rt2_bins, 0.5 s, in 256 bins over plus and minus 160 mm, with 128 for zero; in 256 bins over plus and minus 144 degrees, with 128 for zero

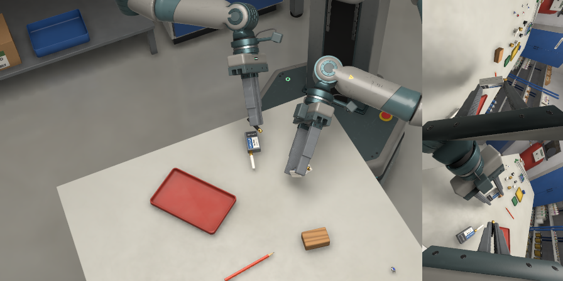R 622 49 129, 62 47 -63, 74 -9 66, 8. L 679 186 80, 90 11 -41, 30 54 79, 59. Camera 1547 571 1524, -48 -34 -81, -50 86 -7

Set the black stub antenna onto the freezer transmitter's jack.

0 140 121 148 117 122 142 254 126 103 135 142 128 118 157
